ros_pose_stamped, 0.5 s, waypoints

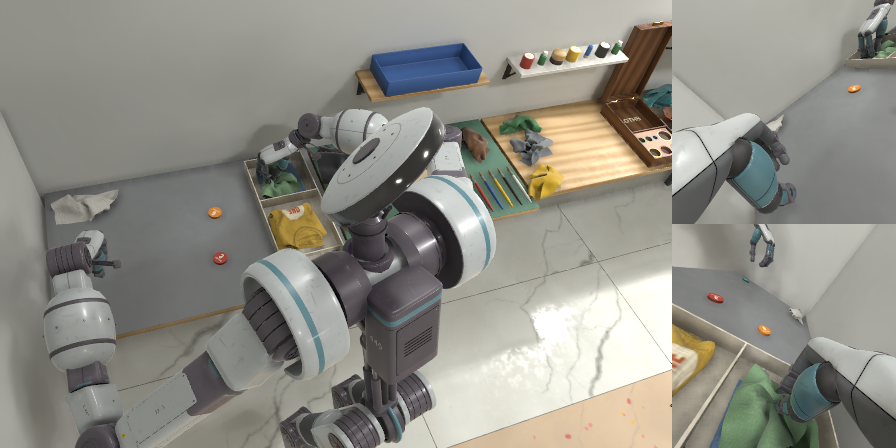R 767 -217 34, 6 12 -99, 39 91 13, 0, tips 21 47 154, 28 65 155, 6 60 154. L 642 404 142, 7 -3 -100, -92 39 -8, 31, tips 21 -33 153, 30 -84 154, 6 -84 154. Base. Camera -381 511 1531, 45 -42 -78, -58 -81 10
right_pose: {position: {x: 0.7666, y: -0.2174, z: 0.0339}, orientation: {x: 0.200, y: 0.978, z: 0.064, w: 0.016}}
right_gripper: {position: 0.0000}
right_thumb: {thumb_x: 0.0211, thumb_y: 0.0474, thumb_z: 0.1539}
right_index: {index_x: 0.0284, index_y: 0.0652, index_z: 0.1555}
right_middle: {middle_x: 0.0057, middle_y: 0.0600, middle_z: 0.1540}
left_pose: {position: {x: 0.6416, y: 0.4042, z: 0.1417}, orientation: {x: -0.550, y: 0.834, z: -0.033, w: 0.020}}
left_gripper: {position: 0.0307}
left_thumb: {thumb_x: 0.0214, thumb_y: -0.0325, thumb_z: 0.1530}
left_index: {index_x: 0.0297, index_y: -0.0838, index_z: 0.1541}
left_middle: {middle_x: 0.0058, middle_y: -0.0835, middle_z: 0.1540}
base: {forward: 0.0000, left: 0.0000, turn_left: 0.000}

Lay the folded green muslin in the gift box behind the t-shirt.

right_pose: {position: {x: 0.7544, y: -0.2357, z: 0.1841}, orientation: {x: 0.144, y: 0.990, z: 0.004, w: 0.003}}
right_thumb: {thumb_x: 0.0256, thumb_y: 0.0819, thumb_z: 0.1392}
right_index: {index_x: 0.0288, index_y: 0.0406, index_z: 0.1446}
right_middle: {middle_x: 0.0068, middle_y: 0.0505, middle_z: 0.1489}
left_pose: {position: {x: 0.6415, y: 0.4041, z: 0.1415}, orientation: {x: -0.550, y: 0.834, z: -0.033, w: 0.020}}
left_thumb: {thumb_x: 0.0213, thumb_y: -0.0319, thumb_z: 0.1532}
left_index: {index_x: 0.0296, index_y: -0.0840, index_z: 0.1541}
left_middle: {middle_x: 0.0061, middle_y: -0.0834, middle_z: 0.1542}
base: {forward: -0.0001, left: 0.0001, turn_left: 0.000}
